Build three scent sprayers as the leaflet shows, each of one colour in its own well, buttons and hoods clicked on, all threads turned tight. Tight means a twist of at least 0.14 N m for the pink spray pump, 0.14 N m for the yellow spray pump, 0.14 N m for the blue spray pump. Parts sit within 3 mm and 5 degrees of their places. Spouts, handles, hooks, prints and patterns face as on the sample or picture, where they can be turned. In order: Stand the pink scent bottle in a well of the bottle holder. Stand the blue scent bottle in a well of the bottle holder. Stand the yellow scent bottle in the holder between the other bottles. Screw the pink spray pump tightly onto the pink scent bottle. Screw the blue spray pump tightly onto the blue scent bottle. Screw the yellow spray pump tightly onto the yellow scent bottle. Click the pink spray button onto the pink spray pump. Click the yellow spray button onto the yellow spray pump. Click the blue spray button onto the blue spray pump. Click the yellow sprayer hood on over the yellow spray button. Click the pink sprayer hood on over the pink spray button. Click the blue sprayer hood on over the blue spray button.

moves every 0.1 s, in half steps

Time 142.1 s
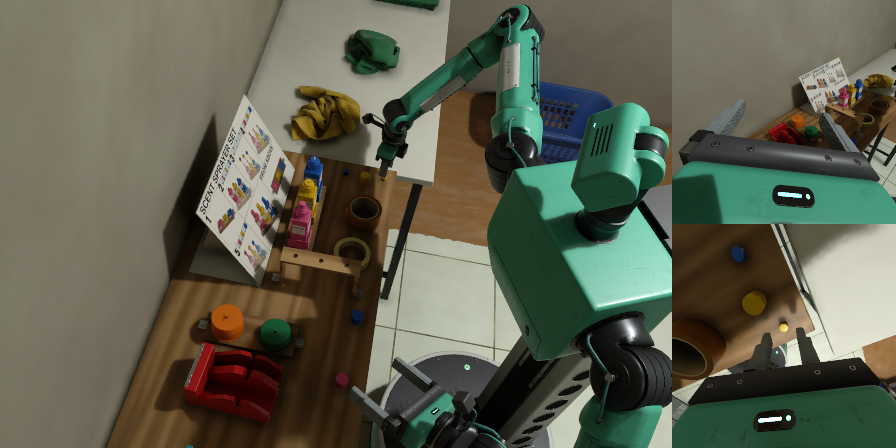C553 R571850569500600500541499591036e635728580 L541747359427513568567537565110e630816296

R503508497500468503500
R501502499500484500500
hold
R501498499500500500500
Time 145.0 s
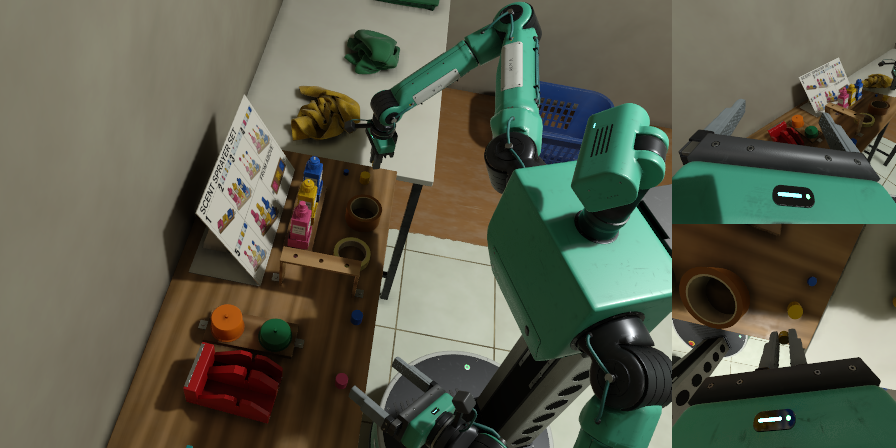C553 R558834560500600501466499594014e632726580 L541747359427512568567537565110e629816296

R458458466500430500500e476508505
R458460466500432500500e470508505
R458460466500430500500e470512505
R457462464500430500500e465516505
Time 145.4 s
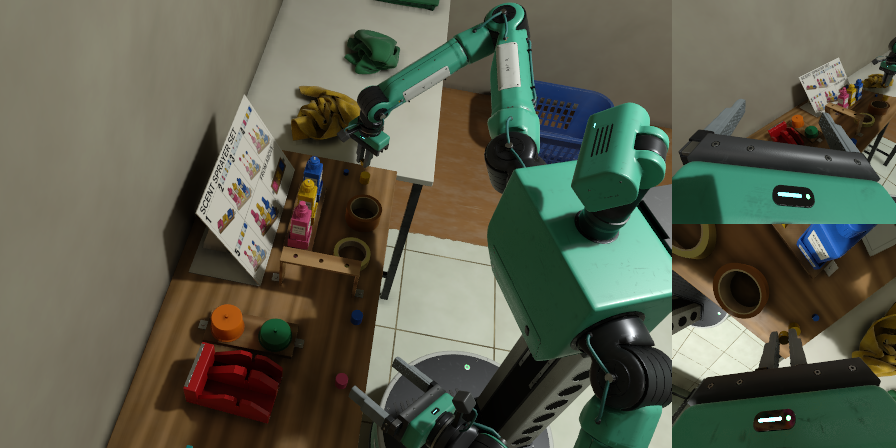C553 R549826553500600500423499564014e627728581 L541747359427512568567537565110e630816296

R457464464500430500500e460518504
R457464464500430500500e460518504
R455464463500430500500
R454464465500430500500
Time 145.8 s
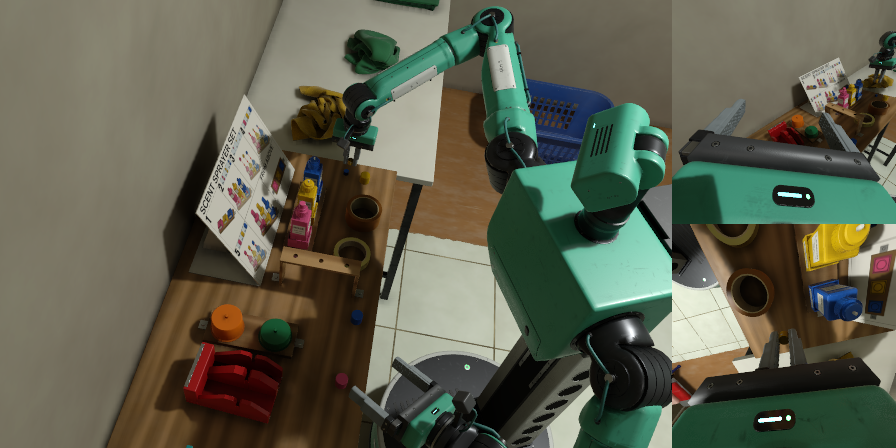C553 R538818545500600500401500517014e618732582 L541747359427512568567537565110e630816296

R454466465500430500500
R455468463500432500500
R454468462501430501500
R454472462501432501500
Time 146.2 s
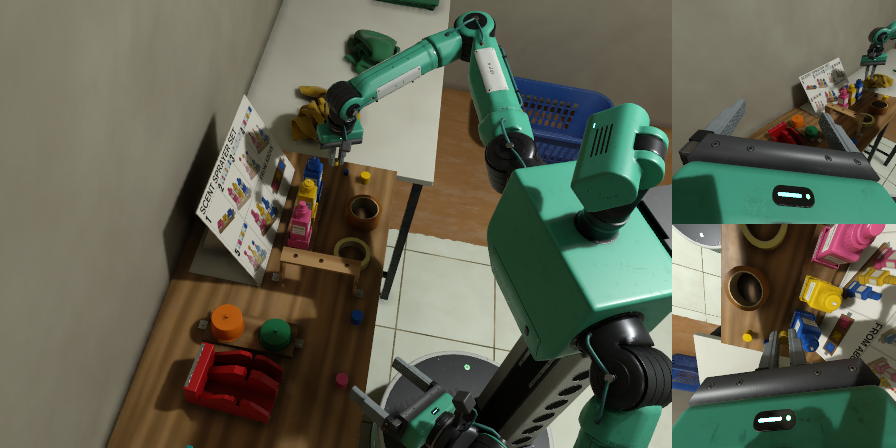C553 R528811538500600501406500466014e607736581 L541747359427513568567537565110e630816296

R452474460500430500500
R451478462500430500500
R451486462500434500500
R457498464500438500500
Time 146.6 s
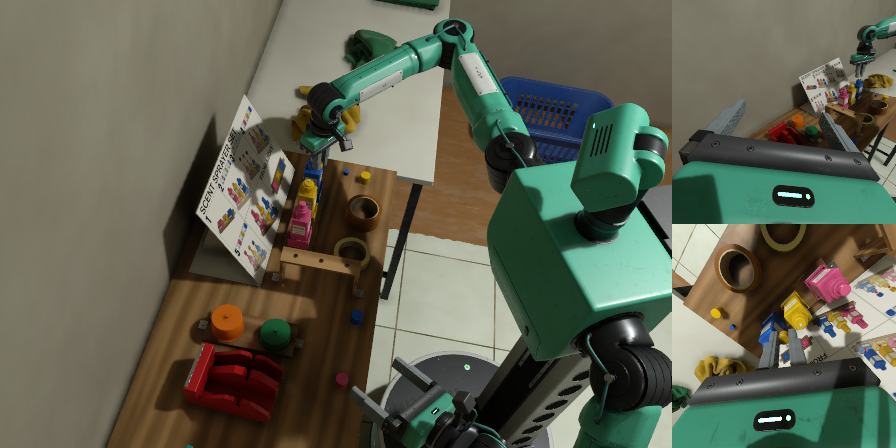C553 R517807529500600500435500424014e594742579 L541747359427513568567537565110e630816296

R472510477499452501500
R488516489499468501500
R498510496501484501500
hold
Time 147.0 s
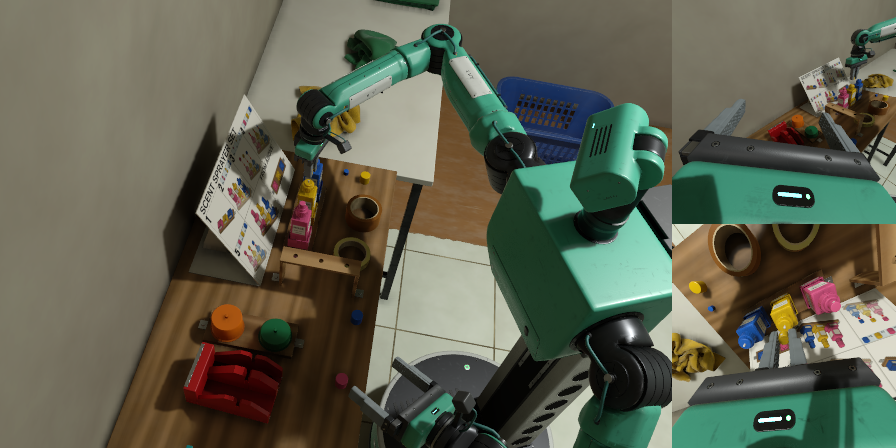C553 R512810526500600500457500409014e589744578 L541747359427513568567537565110e630816296

R503500497500500500500
hold
R503500500
R501512501
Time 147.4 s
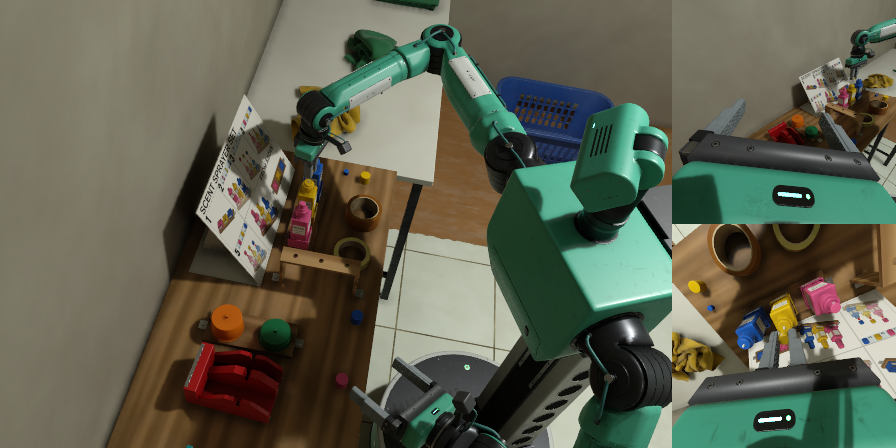C553 R512810526500600500458500409014e589744578 L541747358427513568567537565110e630816296

R500528500500502500500
R501536499
R501536499
R503532497
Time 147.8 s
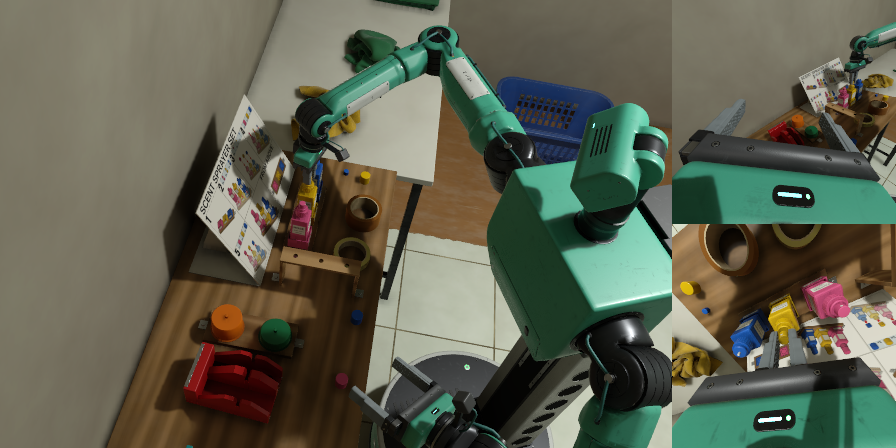C553 R512817526500600500457500410014e588745577 L541747358427513568567537565110e630816296

R504530498
R503530500
hold
R503516500
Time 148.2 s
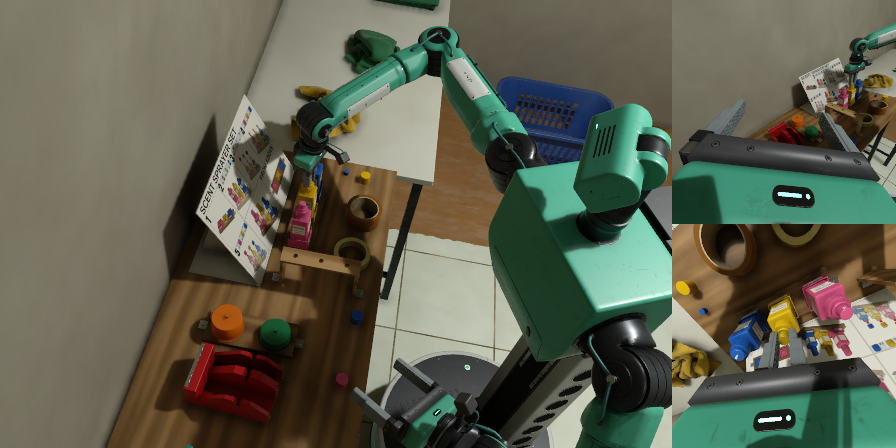C553 R512819526499600501457500410014e587745577 L542747358427512568567537565110e630816297

R504510498
R503506500
R503502500
R504500498
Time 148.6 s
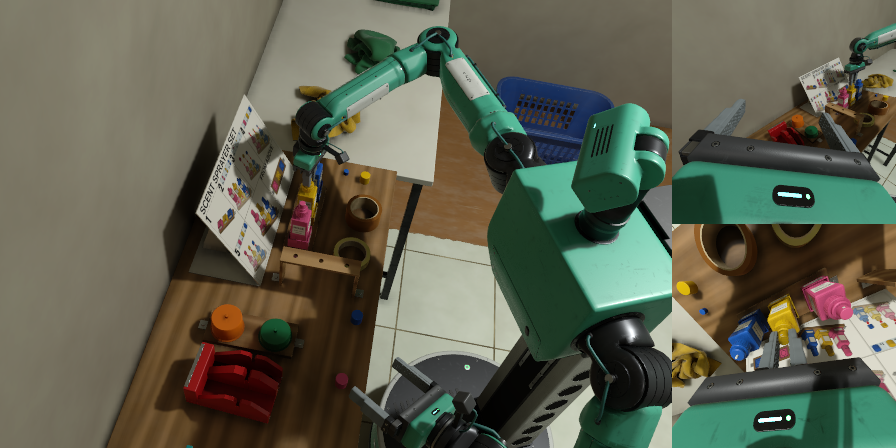C553 R512819526500600500457500410014e587746577 L541747358427512568567537565110e630816296

hold
hold
R503500500500500500522
hold
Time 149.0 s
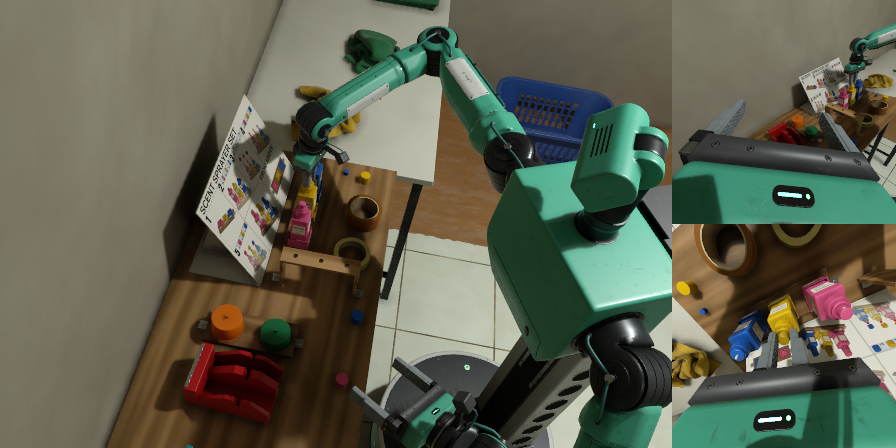C553 R512819526500600501457500410029e588745577 L541747358427512568567537565110e630816296

hold
hold
R504486498500502500500
R504470498
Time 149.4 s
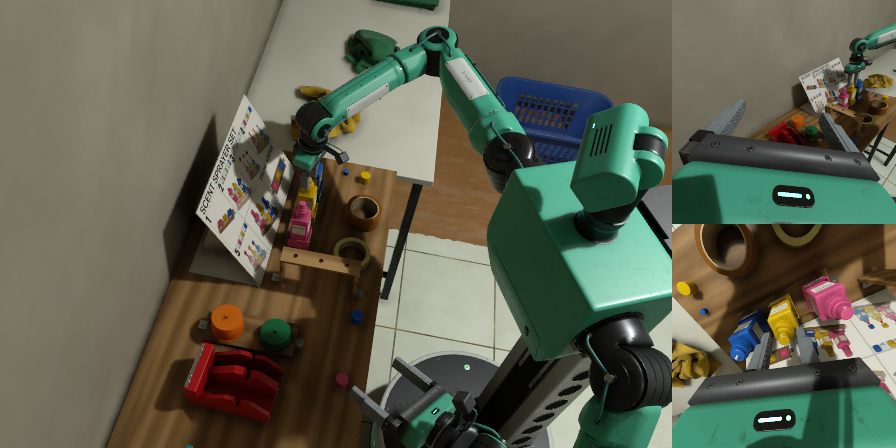C553 R512818526500600501456500410036e588745577 L541747359427513568567537565110e630816296

R506458505500512500500
R513454515500532500500
R521462525500550500500
R524476533500564500500
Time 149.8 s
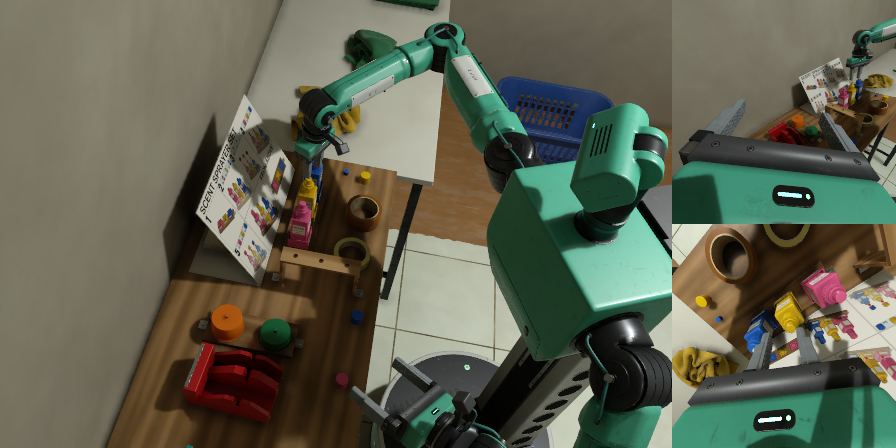C553 R514810529500600500438500421036e592743579 L541747358427512568567537565110e630816296

R526488536500570500500
R526494536500572500500e537490510
R526498536500570500500e534494508
R525500537500570500500
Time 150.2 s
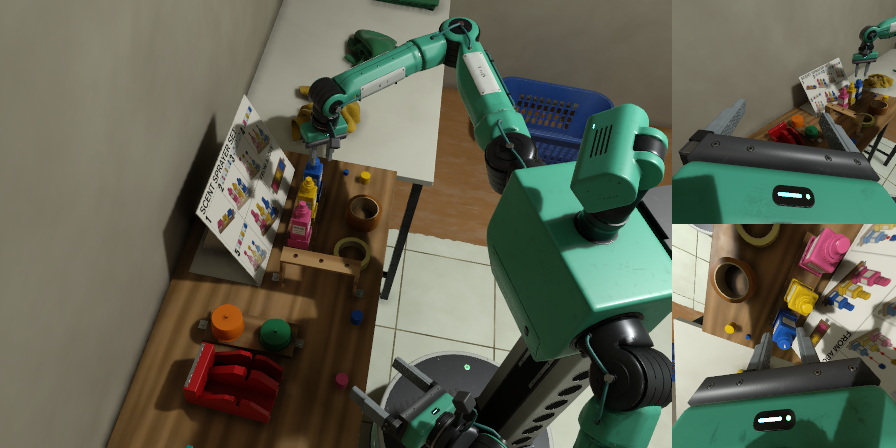C553 R519809538500600500407500464036e601740580 L541747359427512568567537565110e629816296

R526504536500570500500
R526508536500572500500
R526508536500572500500
R525510535500570500500
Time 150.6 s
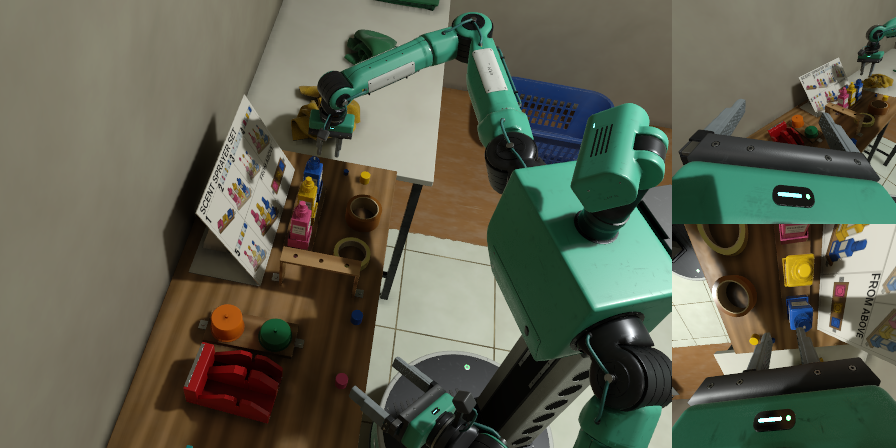C553 R524811546500600500401500516036e608736581 L541747359427512568567537565110e630816296

R525512535501570501500e528492502
R525512535501570501500e528494502
R524514533500572500500e524490501
R524518533500572500500e524490501
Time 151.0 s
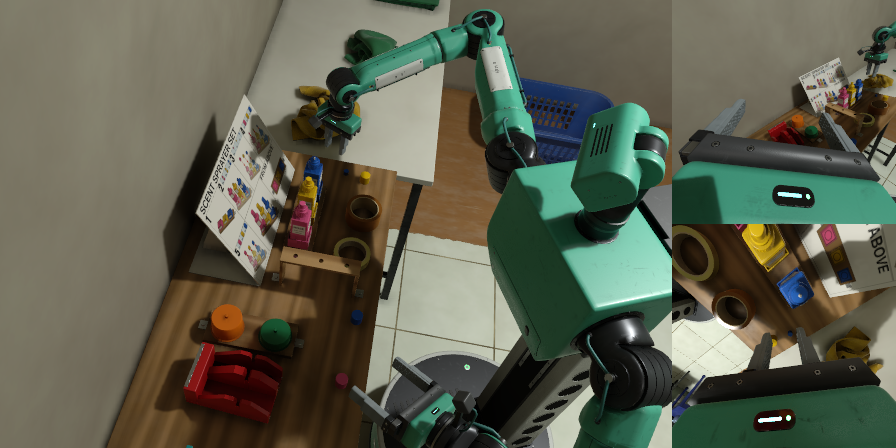C553 R529814554500600500423500564036e614734582 L541747359427512568567537565110e630816296

R522520532500570500500
R522520532500572500500
R522522529500570500500
R522526529500570500500
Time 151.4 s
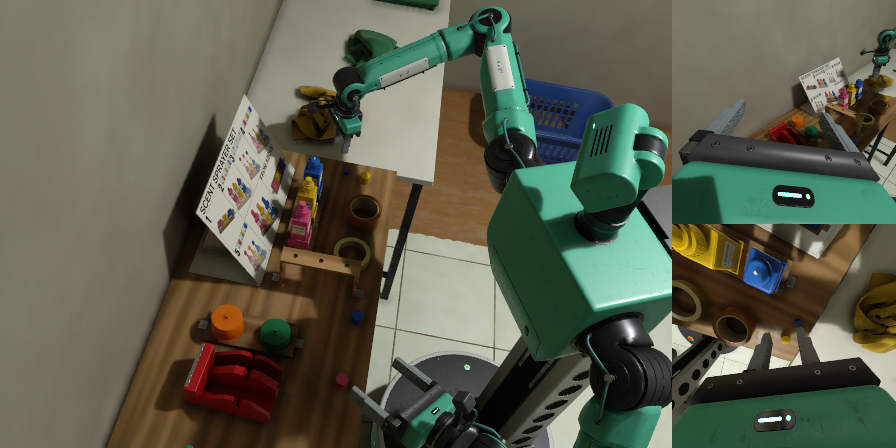C553 R534819561500600500466500594036e618731582 L541747359427513568567537565110e629816296

R519528526501570501500e513500501
R518530525501572501500
R518532522500572500500
R519534521500572500500
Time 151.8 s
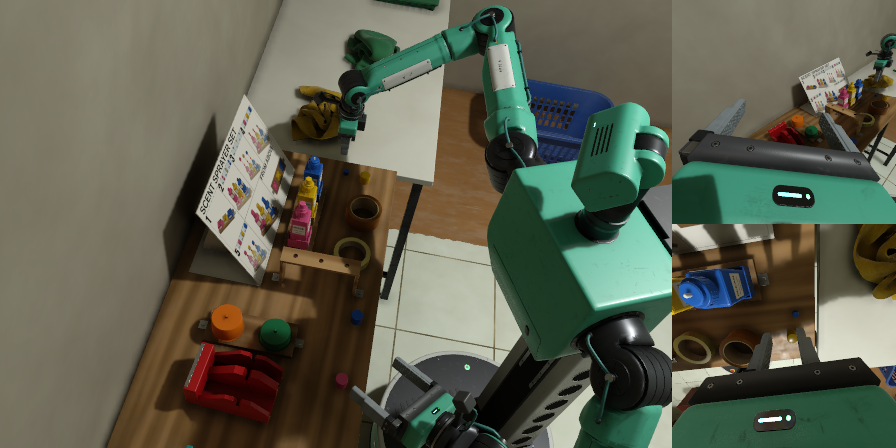C553 R538826567500600501519499598036e620731582 L541747359427513568567537565110e630816296

R513534518500570500500
R512538517500570500500
R512540514500570500500e493510502
R512540511500570500500
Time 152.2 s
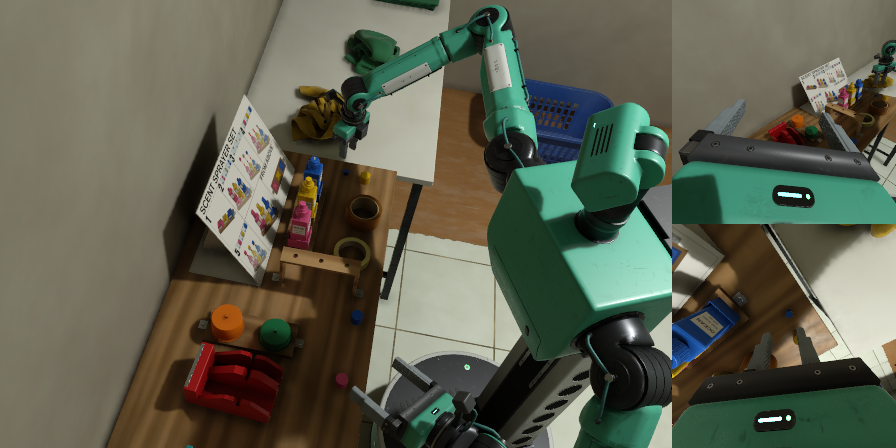C553 R540835571500600501566500575036e619731582 L541747358427513568567537565110e630816296

R509540508500572500500
R507542507501572501500
R504540504501568501500
R504536501500562500500
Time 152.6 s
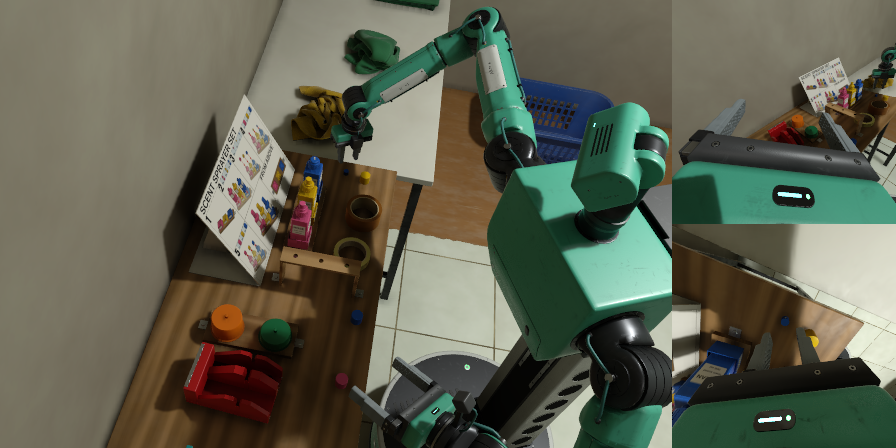C553 R541844572500600501595500532036e615733582 L541747359427513568567537565110e630816296

R504530501500554500500
R503524500500544500500e486514500
R503516500500528500500
hold
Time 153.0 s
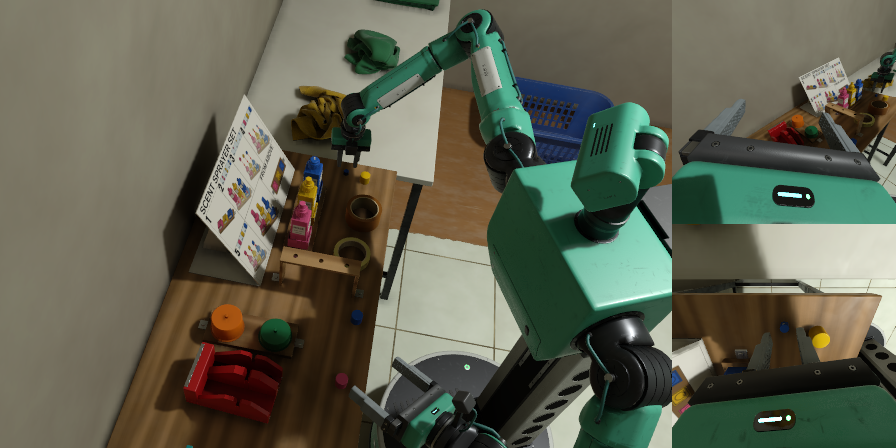C553 R542850573500600501600500500036e612735582 L541747359427513568567537565110e630816296

hold
hold
hold
R501514499
R503532497
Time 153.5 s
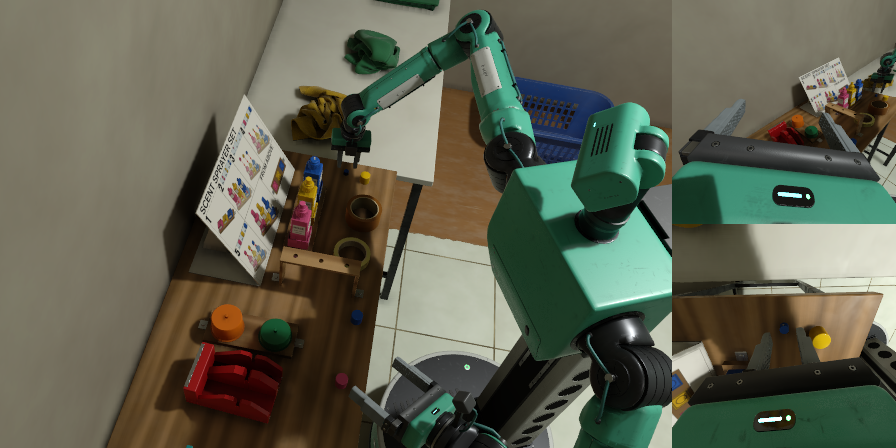C553 R542851573500600501600500499036e611735582 L541747358427512568567537565110e630816296

R503538497
R501530499
R501516499
hold
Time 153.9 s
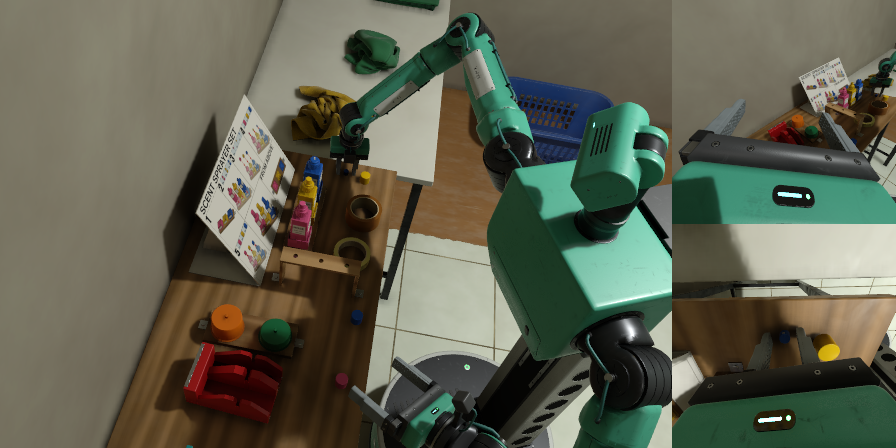C553 R541858573500600501600500499036e607737581 L541747359427513568567537565110e630816296

hold
hold
R501498499500500500464
hold
